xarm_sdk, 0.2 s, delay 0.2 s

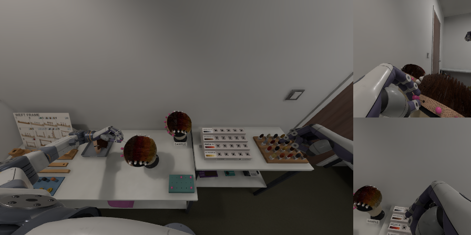R 439 -284 521, 18 62 -76, 96 5 27, 0, tips 21 44 81, 18 48 125, 6 44 75, -10 40 66, -22 39 59. L 444 429 295, -2 -86 -51, -71 37 -59, 3, tips 14 -36 125, 24 -54 125, 6 -53 126, -10 -43 56, -22 -42 51. Base. Head 13 44. Camera 130 19 857, 70 17 -70, 23 -97 0
right.set_servo_cartesian([439.5, -284.1, 521.5, 160.8, -36.4, 104.4])
right.set_gripper_position(0)
right.move_thumb(20.9, 43.7, 80.5)
right.move_index(17.6, 48.0, 124.6)
right.move_middle(5.7, 43.5, 74.7)
right.move_ring(-9.9, 40.5, 66.1)
right.move_little(-22.0, 39.0, 59.4)
left.set_servo_cartesian([443.9, 428.7, 295.2, -130.7, -38.4, -153.2])
left.set_gripper_position(26)
left.move_thumb(14.4, -35.7, 124.5)
left.move_index(23.9, -54.1, 125.1)
left.move_middle(6.2, -53.2, 125.7)
left.move_ring(-10.0, -43.4, 55.7)
left.move_little(-21.9, -41.9, 51.1)
base.move(0.0, 0.0, 0.0)
head.move(13.4, 44.1)

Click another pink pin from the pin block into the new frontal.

right.set_servo_cartesian([439.5, -284.1, 521.4, 160.8, -36.4, 104.4])
right.move_thumb(20.9, 43.8, 80.6)
right.move_index(17.2, 48.0, 124.6)
right.move_middle(5.7, 43.3, 74.9)
right.move_ring(-10.0, 40.5, 66.0)
right.move_little(-21.9, 39.1, 59.3)
left.set_servo_cartesian([443.7, 421.4, 290.1, -130.7, -38.4, -153.3])
left.set_gripper_position(0)
left.move_thumb(14.7, -47.0, 120.8)
left.move_index(22.7, -49.3, 123.3)
left.move_middle(5.8, -46.7, 122.7)
left.move_ring(-10.3, -42.8, 55.9)
left.move_little(-21.3, -41.2, 51.4)
